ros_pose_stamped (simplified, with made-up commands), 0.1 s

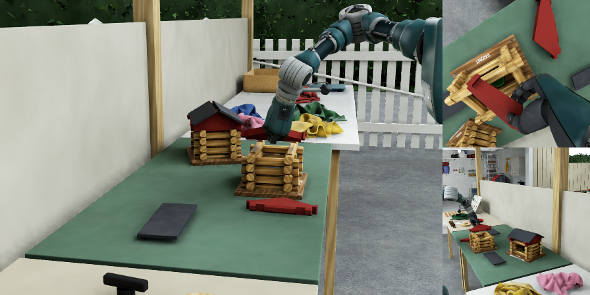R 487 -304 188, 42 -79 -45, 0 50 -87, 16, tips 15 31 124, 24 62 125, 6 62 125, -10 41 58, -21 41 52. Base. Camera 298 1320 524, 21 -95 -23, -98 -21 -1
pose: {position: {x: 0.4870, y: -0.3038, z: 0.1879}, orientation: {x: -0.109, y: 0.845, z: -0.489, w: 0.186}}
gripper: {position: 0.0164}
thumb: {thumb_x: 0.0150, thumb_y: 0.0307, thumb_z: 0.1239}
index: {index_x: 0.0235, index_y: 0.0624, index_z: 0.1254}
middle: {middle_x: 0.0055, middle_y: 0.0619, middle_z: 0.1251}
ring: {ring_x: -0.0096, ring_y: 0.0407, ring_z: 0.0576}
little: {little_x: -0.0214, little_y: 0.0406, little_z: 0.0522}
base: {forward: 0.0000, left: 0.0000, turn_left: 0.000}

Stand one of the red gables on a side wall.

pose: {position: {x: 0.4878, y: -0.3376, z: 0.1959}, orientation: {x: -0.073, y: 0.916, z: -0.339, w: 0.201}}
gripper: {position: 0.0018}
thumb: {thumb_x: 0.0173, thumb_y: 0.0537, thumb_z: 0.1151}
index: {index_x: 0.0216, index_y: 0.0485, index_z: 0.1205}
middle: {middle_x: 0.0052, middle_y: 0.0490, middle_z: 0.1193}
ring: {ring_x: -0.0105, ring_y: 0.0415, ring_z: 0.0568}
little: {little_x: -0.0210, little_y: 0.0406, little_z: 0.0521}
base: {forward: 0.0000, left: 0.0001, turn_left: 0.000}
